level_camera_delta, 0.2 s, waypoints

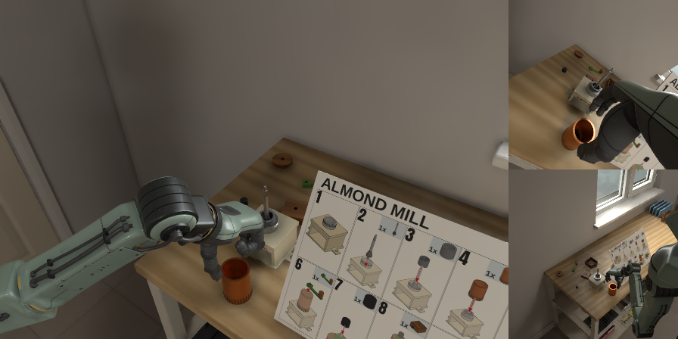R -76 616 519, 0 100 0, 64 0 77, 71, tips 19 11 149, 31 101 150, 8 101 150, -13 48 79. Camera 727, -4 62 78, 100 6 0

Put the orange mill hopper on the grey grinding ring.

R499526501500500500498t500502500i500499500m500498500r500500500
